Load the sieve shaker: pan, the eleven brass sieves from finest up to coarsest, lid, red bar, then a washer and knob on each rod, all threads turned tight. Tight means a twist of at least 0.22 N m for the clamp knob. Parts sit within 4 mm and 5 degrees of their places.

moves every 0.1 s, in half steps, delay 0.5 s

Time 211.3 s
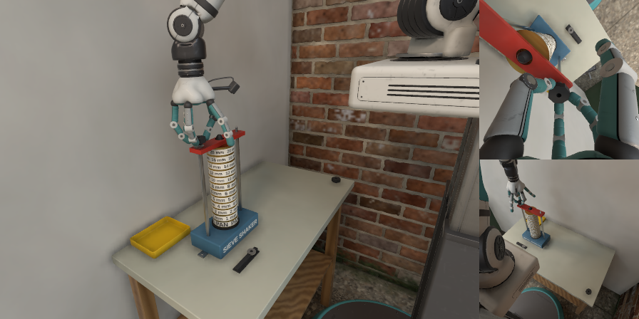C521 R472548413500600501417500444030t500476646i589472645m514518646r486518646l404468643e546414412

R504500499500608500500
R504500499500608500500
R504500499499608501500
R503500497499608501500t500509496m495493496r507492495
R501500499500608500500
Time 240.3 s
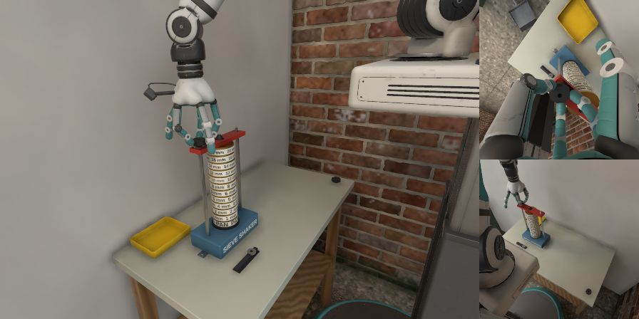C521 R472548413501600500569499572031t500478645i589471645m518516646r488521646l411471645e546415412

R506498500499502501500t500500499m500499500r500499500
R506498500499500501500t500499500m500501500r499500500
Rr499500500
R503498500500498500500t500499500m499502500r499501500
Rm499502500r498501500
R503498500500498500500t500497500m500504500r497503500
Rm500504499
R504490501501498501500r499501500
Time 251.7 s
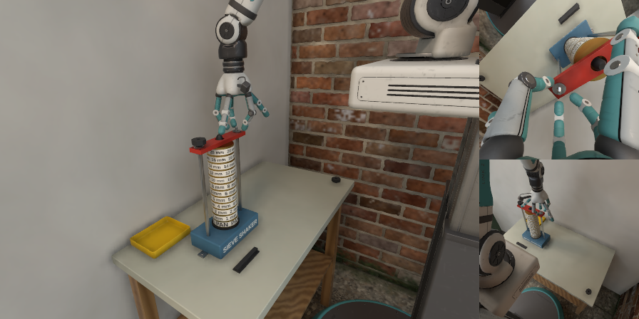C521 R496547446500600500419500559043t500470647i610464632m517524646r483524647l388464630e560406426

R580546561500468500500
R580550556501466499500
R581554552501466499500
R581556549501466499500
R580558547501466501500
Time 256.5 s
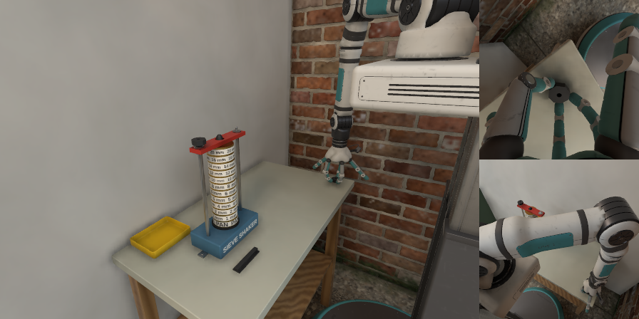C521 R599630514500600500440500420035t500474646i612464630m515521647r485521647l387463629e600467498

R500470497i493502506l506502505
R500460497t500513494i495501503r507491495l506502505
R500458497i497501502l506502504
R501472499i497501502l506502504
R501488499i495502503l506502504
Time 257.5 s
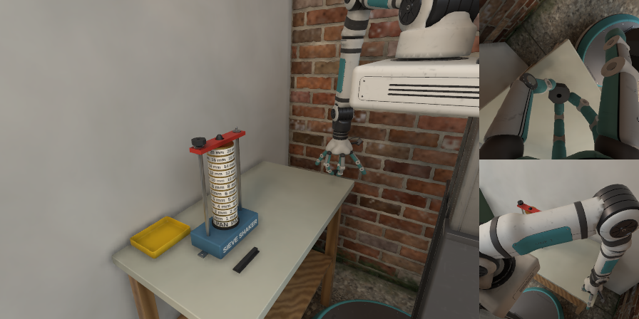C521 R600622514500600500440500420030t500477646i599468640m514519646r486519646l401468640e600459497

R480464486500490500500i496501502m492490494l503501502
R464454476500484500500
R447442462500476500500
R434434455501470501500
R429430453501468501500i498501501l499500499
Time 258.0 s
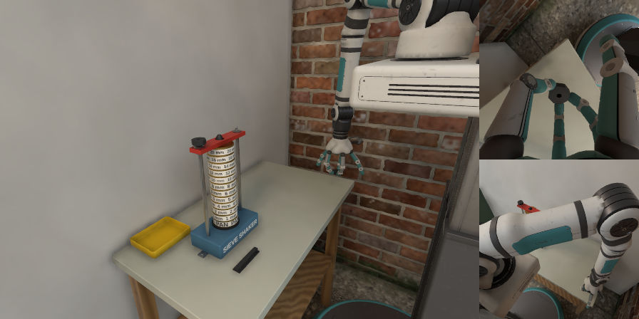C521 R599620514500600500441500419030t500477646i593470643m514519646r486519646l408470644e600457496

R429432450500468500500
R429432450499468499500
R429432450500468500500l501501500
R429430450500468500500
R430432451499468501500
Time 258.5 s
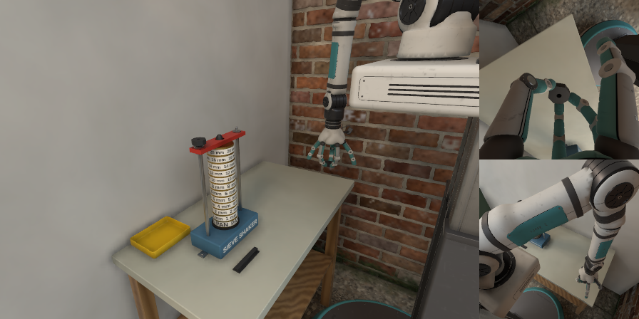C521 R585605505500600501461501408030t500477646i590471645m513519646r486519646l410471645e588441488

R429432453499468501500
R429432453499468501500
R427432451500468500500
R427432451499468501500
R427434451499468501500
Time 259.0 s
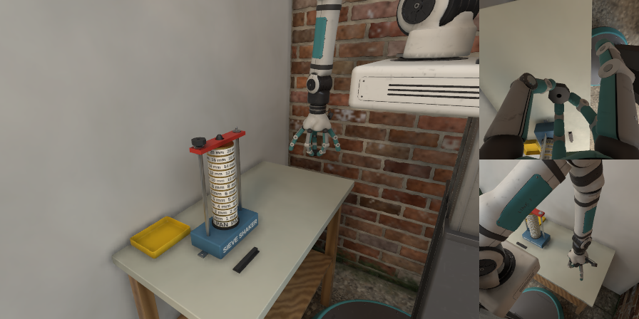C521 R565586492500600501490501401030t500477646i589471645m513519646r486519646l410471645e575424472

R430434451497468500500
R430434451499468499500
R427434451499466501500
R427436451499466501500
R426440453499466501500
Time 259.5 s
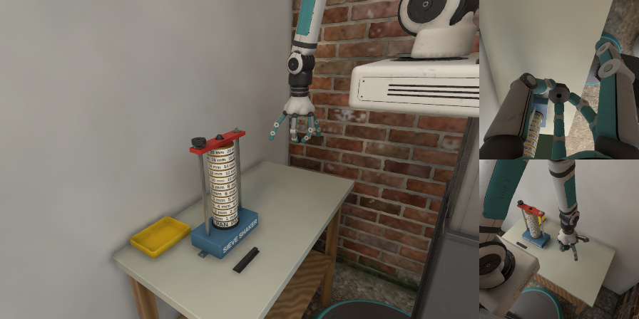C521 R545569479500600501520501402030t500477646i589471645m513519646r486519646l411471645e569411451

R425444451499464501500r508492495
R425448448499462501500
R425454448499462501500
R426466450499462501500
R427478451499464501500
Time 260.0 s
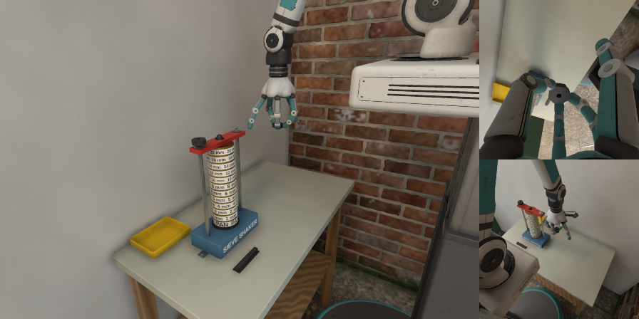C521 R525552466500600501549501413030t500477646i589471645m513519646r486519646l411471645e570403435

R434490455499466499500
R447500462500472500500
R462506474499480501500
R480510486499488501500
R494512494
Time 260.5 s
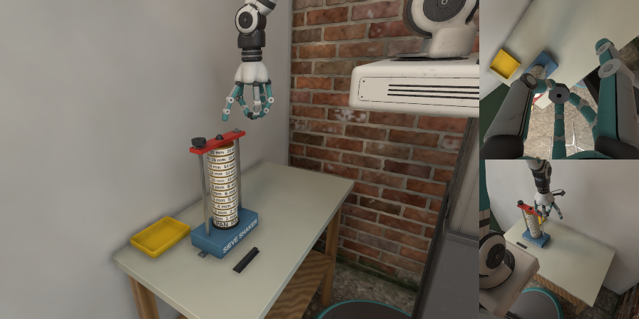C521 R505541452500600501576501435030t500477645i589471645m514519646r487519646l411471645e567402426

R500508500
hold
hold
hold
hold
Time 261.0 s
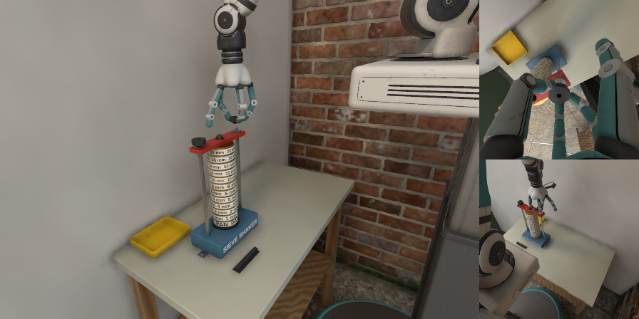C521 R495544445500600500586500449030t500477645i589471645m514519646r487519646l411471645e561405425

hold
R506498503
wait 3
R504498499
R504502499
R504504499
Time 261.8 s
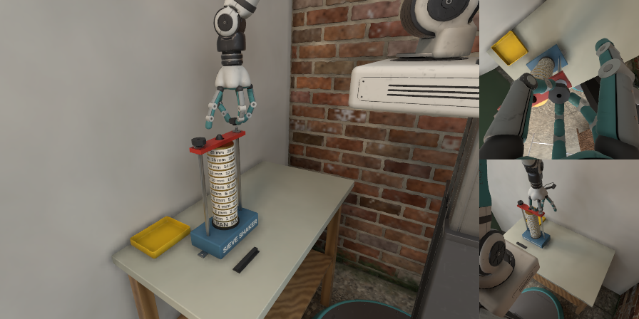C521 R495544446500600500586500448030t500477645i589471645m514519646r487519646l411471645e560405425

R504506501
R504508501t500513493m491490494
R503510500
R503508500
R503508500
hold
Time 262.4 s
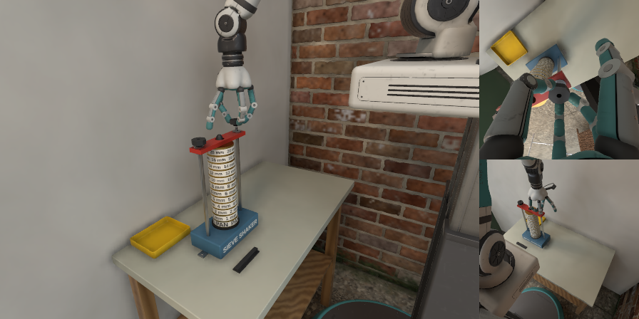C521 R495545445500600500586500448030t500477645i589471645m514519646r487519646l411471645e560406425

R503502500
hold
hold
R503500500500544500500
R503500500500588500500t500514493m490489493r508491495
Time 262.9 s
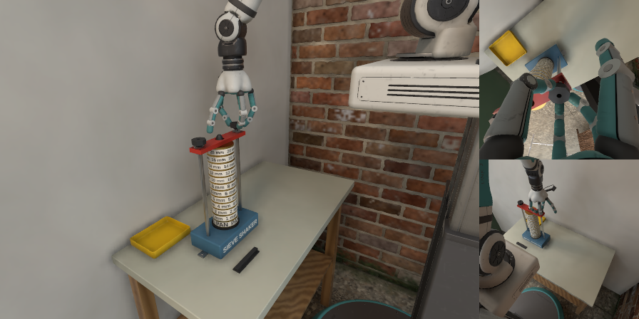C521 R495548446500600500586500448030t500478645i589471645m514519646r487520646l411471645e558407426

R503500500500606500500m489489493
R503500500501608501500r507490495
R503500500501610501500
R503500500500610500500
R503500500499610501500
R503500500500610500500
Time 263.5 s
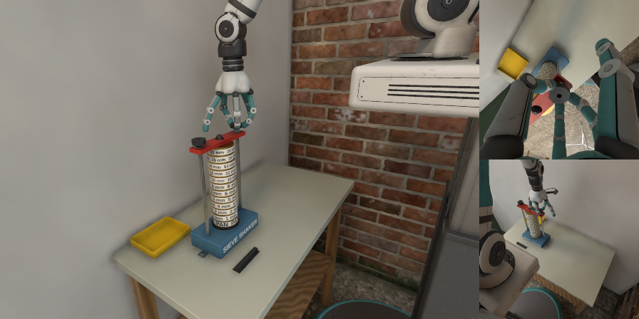C521 R495548446500600500550500414030t500478645i589471645m514519646r487520646l411471645e558407426

R503500500500610500500m490490494r507492496
R503500500500608500500
R503500500500608500500
R503500500500610500500t500513493r507492495
R503500500500610500500m491491494
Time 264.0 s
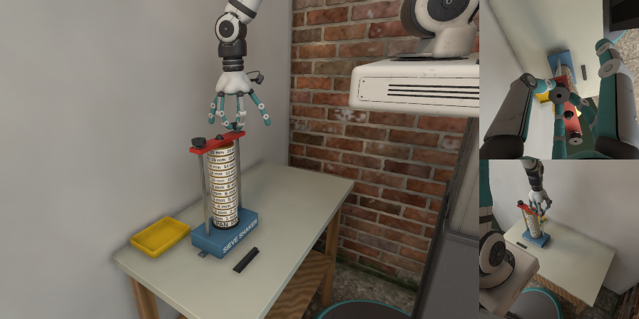C521 R496548446500600500454500411030t500477645i589471645m513519646r486519646l411471645e558407426

R503500500500610500500
R503500500500610500500t500512494
R503500500500608500500t500513493
R503500500500608500500
R503500500500610500500
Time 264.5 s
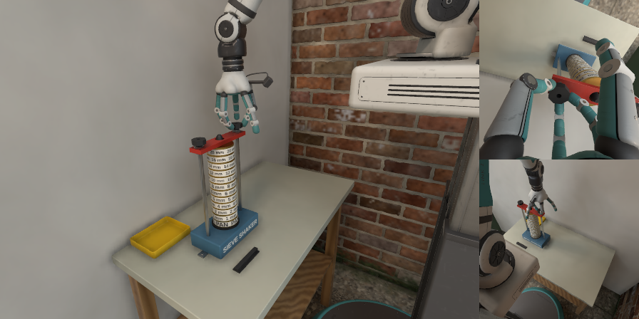C521 R496548445501600500401501489030t500477645i589471645m513519646r486519646l411471645e558407426

R503500500500610500500
R503500500500610500500
R504500501500610500500m491489494r509491495
R504500501500608500500
R503500500500608500500
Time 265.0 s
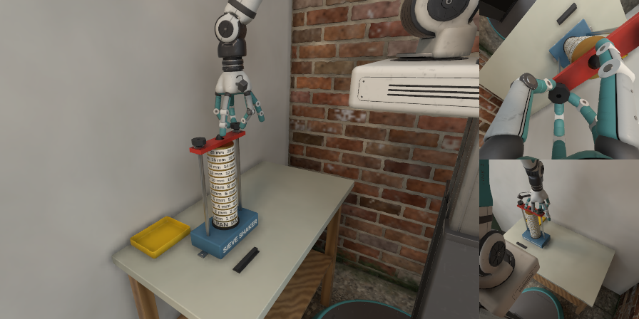C521 R495548445500600500437501578030t500478645i589471645m513519646r486520646l411471645e558407426

R503502500500610500500
R503502500500610500500
R503500500500610500500
R503502500500608500500t500511494m491491494r507492495
R503502500501608501500t500505498m496496498r503496498
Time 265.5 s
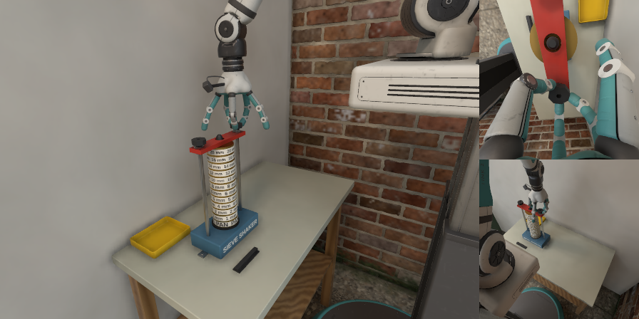C521 R495548445500600500531500595030t500478645i589471645m513519646r486520646l411471645e558407426

R504500499501608501500t500499500m499500500r499500500
R504500499499554501500m500501500
R503500500499470501500t500499500m500501500r499501500
R503500500500412500500
R503498500500394500500t500498500m501501500r500502500
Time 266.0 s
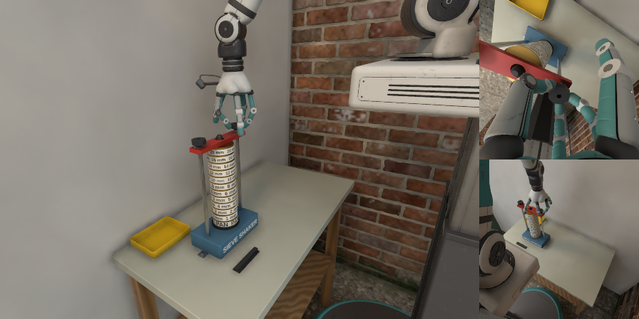C521 R495548446500600500596500526031t500478645i589471645m514519646r486520646l411471645e558407426

R504498501500392500500m501501499r500502499
R504498501500392500500m502500499
R503498500500392500500m501500499r499501500
R503496500500392500500t500499500i512496493m501501500l489496494
R501496501499392501500t500498501i516495490m501501501r499500501l487495492
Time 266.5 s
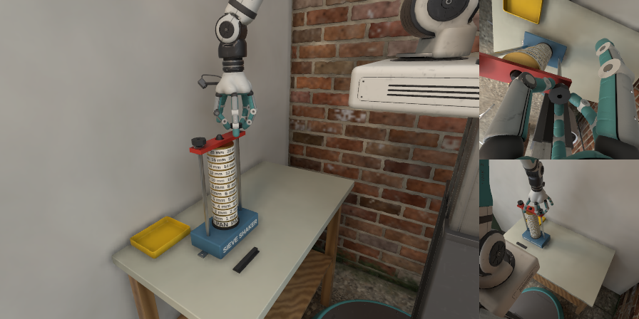C521 R495548445500600500587500550036t500475646i589471645m514522647r485522646l411471645e558407426

R503498500499392501500i516495490l487495492
R504498501500392500500i512496491l488496492
R504498501500392500500t500499500i509497493l491497493
R501496501500392500500i507498494l492498494
R503498500500394500500l496499496
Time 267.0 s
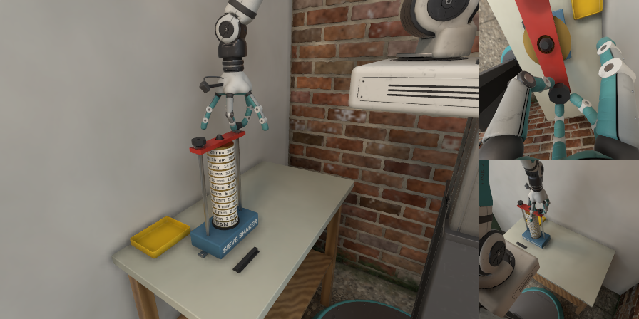C521 R495548445500600500505500600039t500473646i597469641m516523646r484523646l403469641e558407426

R503498500500394500500i502499498
R503498500500392500500l496499496
R503498500500392500500l498499498
R503498500500392500500
R503496500500392500500
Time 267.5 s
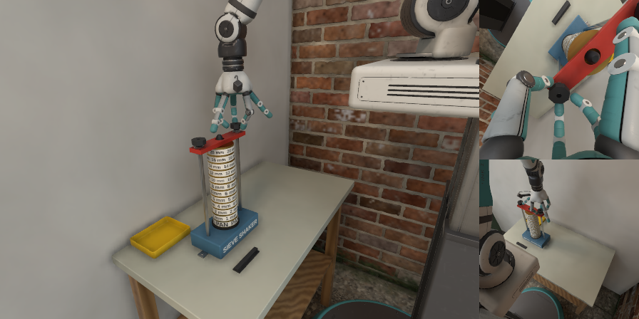C521 R495548445500600500419500559041t500471646i612464630m517523647r484523647l391465632e558407426

R503496500500392500500l496499496
R504498501500392500500
R504498501500392500500
R501498501500394500500
R503496500500394500500
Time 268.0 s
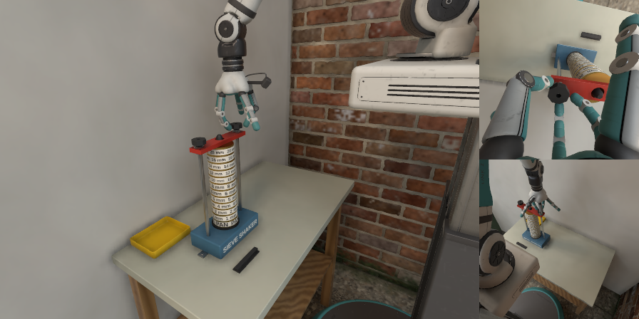C521 R495547445501600500407501464041t500471646i612463630m517523647r484523647l391465632e558407426

R503498500500392500500
R504498501499392501500
R504498501499392501500
R503496500500392500500t500502500m498497500r502498500l497499497
R503496500500392500500t500504500m497496500r503496500
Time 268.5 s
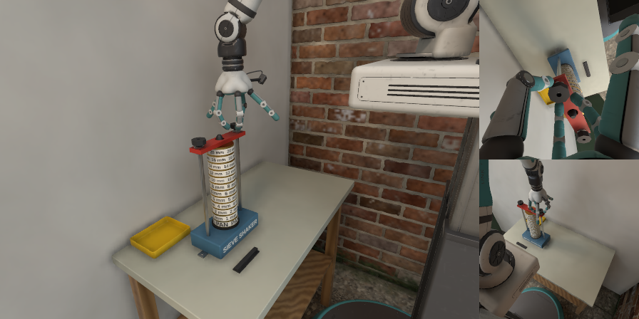C521 R495547445501600501479501402041t500471646i612463630m517523647r484523647l390465632e558407425

R503498500500406500500t500504500m497496500r503496500
R504498501500446500500t500501500m499499500r500499500
R503498500500482500500t500505498i499501501m497495498r503496498l498499498
Rt500510495i494502505m495491495r507492495l501500501
Rt500514493m493489493r509489493l504501504
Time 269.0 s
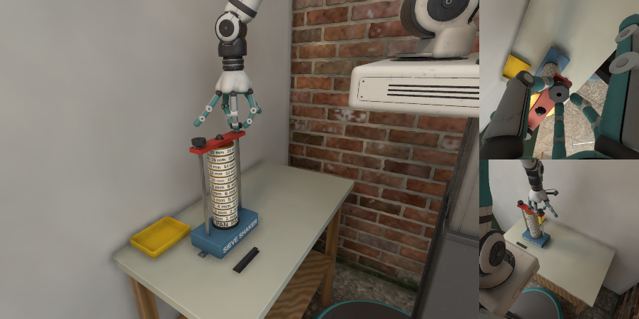C521 R495547445500600500571500429037t500473646i612463630m515522647r485522647l390465632e559407425

R503498500499514501500t500509496i494502505m495493496r506494496l507502505
R501496501501552501500i494502505r506494496l507502505
R503496503501590501500t500510496i494502505m493493496r505493496l506502505
R504498501500606500500t500510495i494502504r506491495l506502504
R504498501500608500500t500513493i494502504m491491494r507489494l506502504
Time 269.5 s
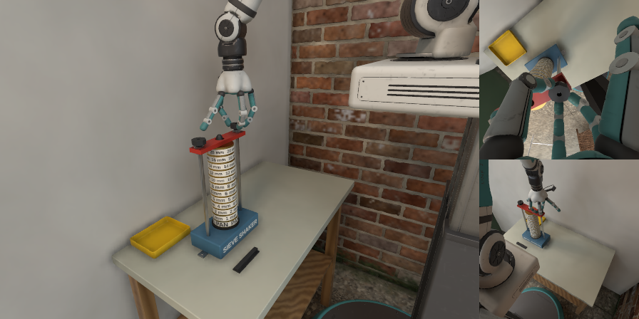C521 R496547445500600500586500448031t500476646i608465633m514519646r486519646l392465633e559407425

R504498501500608500500t500514493i493502504m490490494r508489494l504501502
R503496500500608500500t500513493i493502504l504501502
R503496500500608500500i493502504l504501502
R503498500500608500500i494502503l504501502
R503498500500608500500i495502502m491491494r508490494l504501502
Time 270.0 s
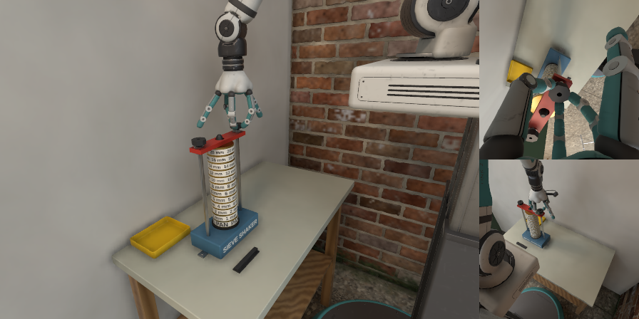C521 R495547445500600500527500404031t500477646i600468639m514519646r486519646l402468641e559407425

R504498499500608500500
R504498499500608500500t500512494l503501501
R504496499500608500500
R503498500500608500500
R503498500500608500500
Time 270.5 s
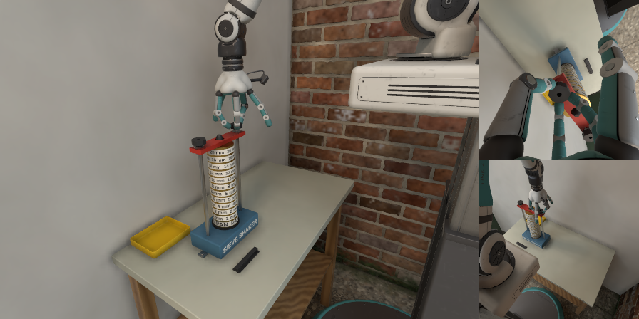C521 R495547446501600500434500425031t500476646i591471644m514519646r486519646l407470644e558407426

R504496499500608500500
R504498499500608500500
R503498500500608500500
R503498500500608500500
R503498500500608500500
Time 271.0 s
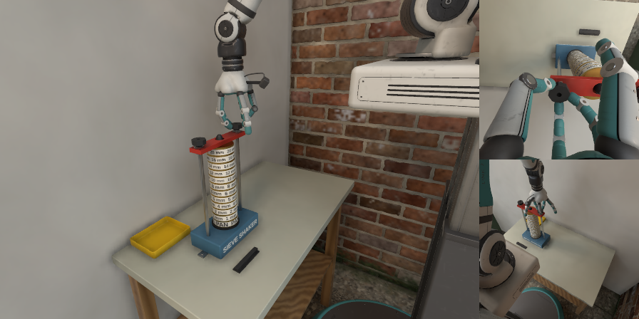C521 R495547446501600500401501514031t500476646i589471645m513519646r486519646l411471645e558407426

R501498499501608501500
R501498499501608501500
R501496499500608500500
R503498500499608501500
R503498500499608501500
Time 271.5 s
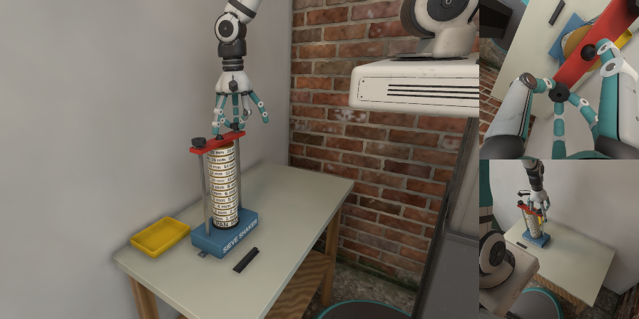C521 R496547446501600500458501591031t500477646i589471645m513519646r486519646l411471645e558407426

R503496500500608500500
R503498500500608500500
R501498499501608501500t500510495m492493495r507492495
R503496500500608500500t500504498m497497498r503497498
R501498501500602500500t500499500m500500501r499500500
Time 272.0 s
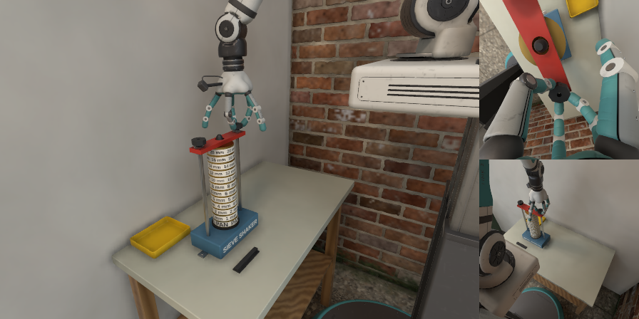C521 R496547445500600499553501585031t500477645i589471645m514519646r486519646l411471645e559407426

R501498501500536500500m500501500r499500500
R503498500500452500500t500499500r499500500
R503498500500404500500t500499500m500501499r499500500
R503498500500392500500t500498500i502499499m502501500r499502500l498500499
R503498500499392501500t500498499m502501499
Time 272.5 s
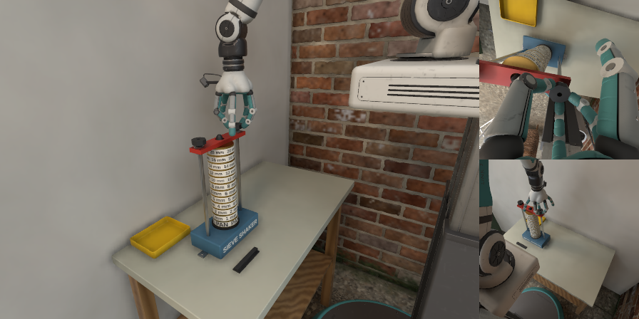C521 R495548445500600500600500503032t500476646i589471645m515519646r486520646l411471645e558407426

R503498500499392501500t500499500
R504498501500392500500i507498497m501501500r500501500l493498497
R504498501500392500500t500499501i510497495r500501500l490496495
R503498500500392500500i512496493l488496493
R503498500500392500500i513496491l489496492
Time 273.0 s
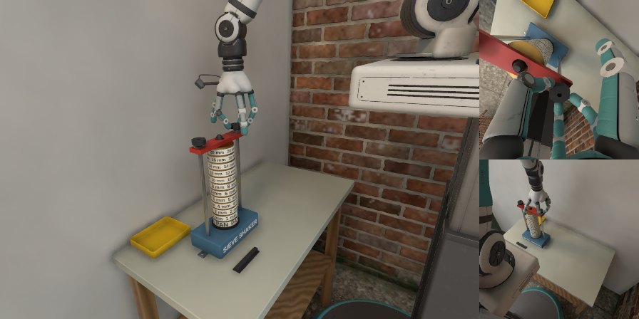C521 R495547445500600500572500569038t500473646i590471644m516522647r484522647l409471644e558407426

R503498500500392500500t500499500i512496491l491497493
R503498503500394500500i509497493l491497493
R503498503500394500500i506498495
R503498500500392500500l496499496
R503498500500392500500
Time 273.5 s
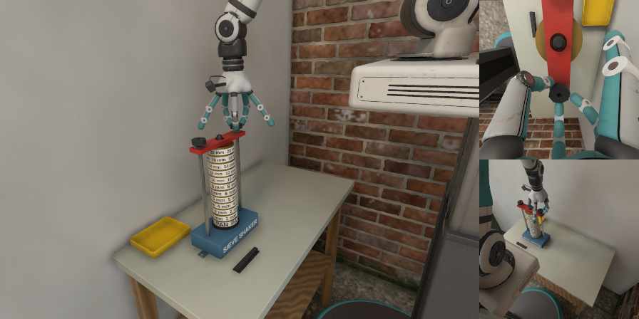C521 R495547445500600500481500598040t500472646i603467638m517523647r483523647l397467637e558407426

R503498500500392500500l497499497
R504498501500392500500
R503498500500392500500
R503498500500392500500
R503498500500392500500
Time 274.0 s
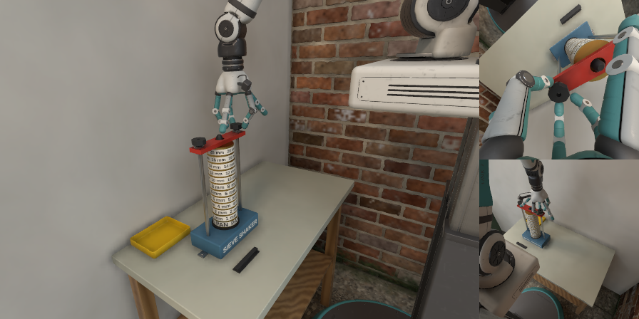C521 R495547445500600500407500538041t500471646i612464630m517523647r483523647l390464632e558407425

R504498501500394500500
R504498501500394500500
R503498500500392500500
R503498500500392500500
R503498500500392500500
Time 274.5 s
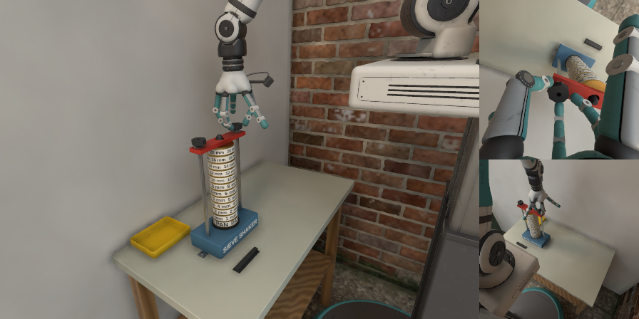C521 R495547445500600500418500443041t500471646i612464630m517523647r483523647l388464630e558407425

R503498500500392500500
R503498500500392500500
R503498500500392500500t500502500m498497500r502497500l499500499
R504498501500392500500t500504500m497496500r503496500
R504498501500414500500r503496500
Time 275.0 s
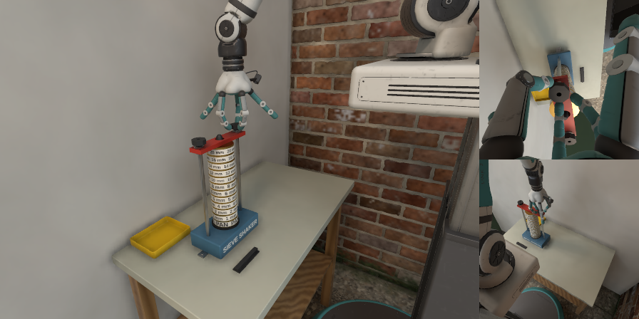C521 R495547445500600500503500400041t500471646i612464630m517523647r483523647l388464630e558407426

R504498501500454500500t500504501
Rt500504498m497496498r503496497l499499499
Rt500511494i497501503m494492495r507491494l502500501
Rt500513492i493502506m493490494r508489493l505501504
R503498500499520501500t500512494i492502506m495491495r507490495l507502505
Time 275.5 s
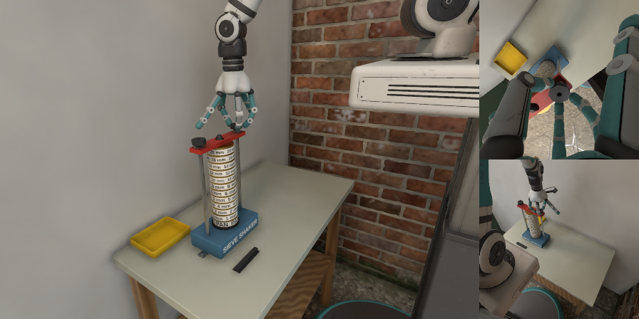C521 R496547445500600500582500443035t500474646i612464630m515520647r485520647l389464631e558407426

R503496500499562501500t500509496i493502506m496493497r506492496l506502505
R503496500500594500500i494502505m495493496l506502505
R501498501500606500500t500511494i494502504m493492495r506490494l506502504
R503498500500608500500t500514493i496502503m492491494r507488493l506502504
R503496500500608500500t500515492i498501502m491490494r507487493
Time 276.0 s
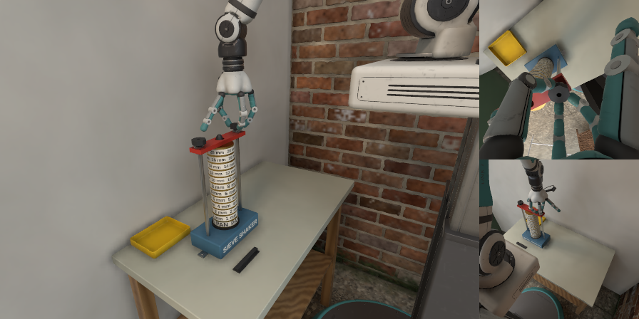C521 R496548445500600500583500444031t500476645i607465635m514519646r486520646l393465635e558407426

R503496500500608500500i496501502l505502503
R503498500500608500500i497501502l505502503
R504496501500608500500i500499500
R504496501500608500500i504499497l504501502
R503498500500608500500
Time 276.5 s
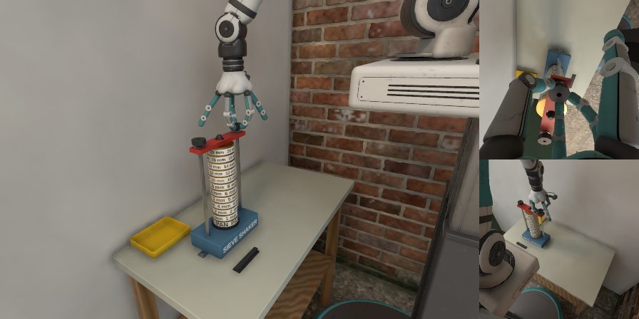C521 R495548445500600500504500400031t500476645i600468640m514518646r487520646l402468641e558407426

R503498500500608500500
R503496500500608500500l502501501
R503496500500608500500
R503498500500608500500
R503498500500608500500
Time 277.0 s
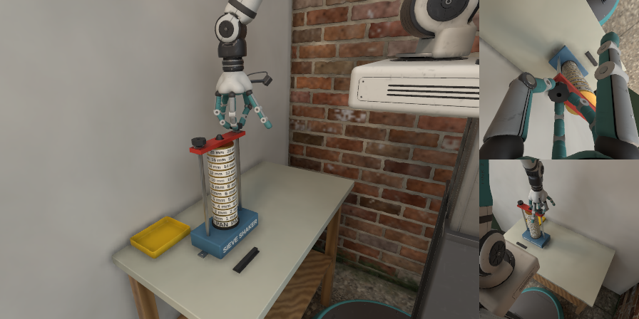C521 R495548445500600500419500442031t500476645i596469642m513518646r486519646l408470644e558407426

R504496499500608500500
R504496499500608500500m493490494l502501500
R504498499500608500500
R504498499500608500500
R503496500500608500500
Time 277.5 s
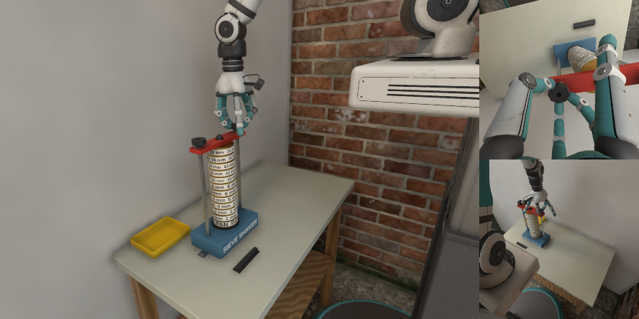C521 R495548446500600500407500537031t500476645i595470643m513518646r486519646l409471645e558407426

R503498500499608501500
R503498500499608501500
R503496500500608500500
R501498499500608500500
R501498499500608500500
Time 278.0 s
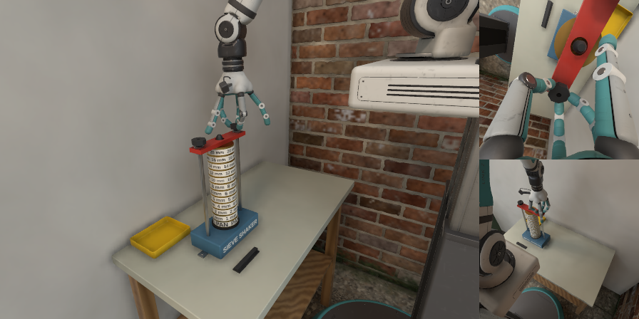C521 R495548446501600500480500598031t500476645i595470643m513518646r486520646l411471645e558407426

R503496500500608500500
R501498499501608501500t500510495i504499498m494493496r505490495
R501498499501608501500t500503499i501500499m498498499r501497499
R503496500499594501500t500499500i499500500m500501500r499500500
R501498501499520501500i499500501r499500500
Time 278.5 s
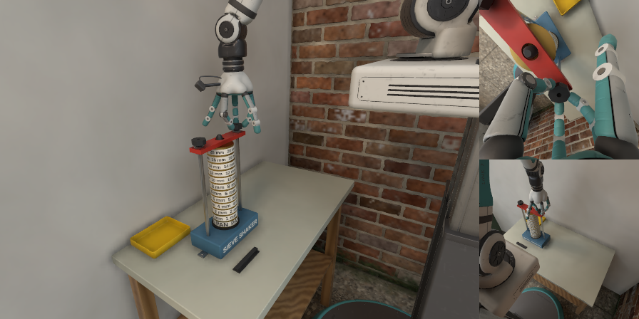C521 R496548446500600500571500570031t500476645i595470643m514518646r486520646l411471645e558407426

R503498500500440500500t500499500m500501500r499500500
R503498500500400500500r500501500
R503498500500392500500t500498500i502499499m502501500r499502500l496498498
R501498501500392500500t500499500i503499498m502500499
R503498500500392500500l496499498
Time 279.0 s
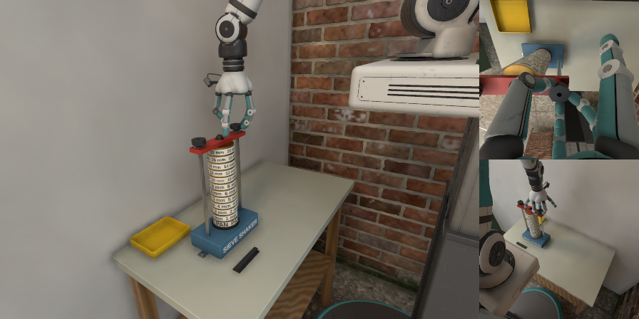C521 R495548445500600500600500504034t500475646i595470643m515520646r485521647l411471645e558407426

R504498501499392501500
R504498501499392501500i502499499l498500499
R504498501500392500500i505498496l495498498
R503498500500392500500t500499501i509497493m500501501r499500500l491497495
R503498500500392500500l489496493
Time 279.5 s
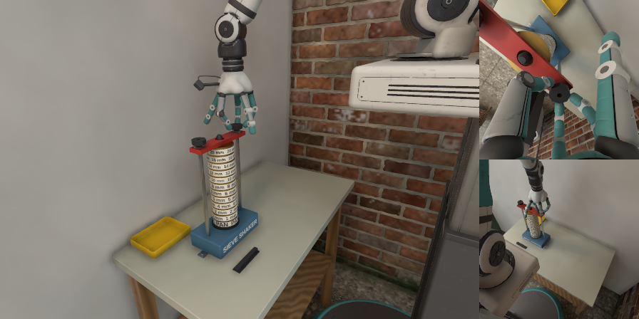C521 R495548445500600500554500584038t500473646i597469642m516522646r484523647l408470643e558407426

R503498500500392500500t500498501i510497492m501501501l488496492
R503498500500392500500t500499500i509497492l490497493
R503498500500394500500r500501500l492497494
R503498500500394500500i505499496
R504498501500392500500l498499498
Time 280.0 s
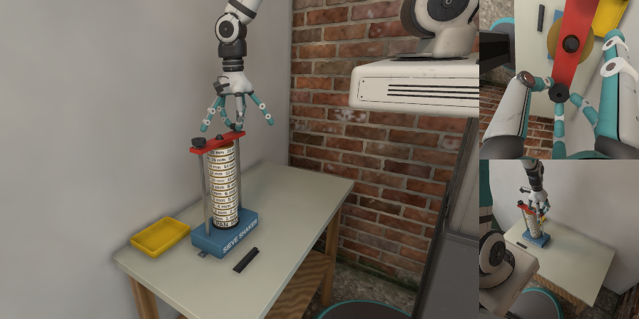C521 R495548445500600500458500591040t500472646i603466637m517523646r483523647l400468639e558407426

R503498503500392500500i501500499l498499498
R501498501500392500500
R503498500500392500500
R503498500500392500500l499500499
R503498500500392500500
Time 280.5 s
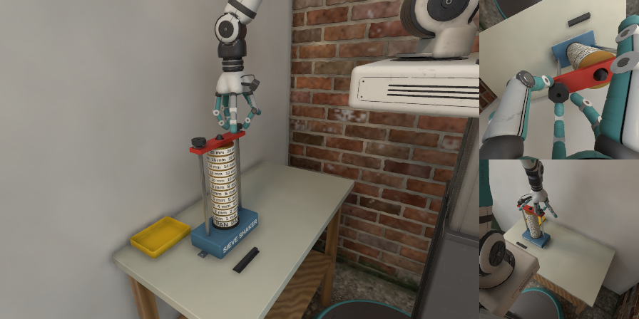C521 R496548445500600500401500515041t500471647i613464629m517523647r483524647l389464631e558407426

R503498500500392500500
R504498501500394500500
R504498501500394500500l498499498
R503498500500392500500
R503498500500392500500
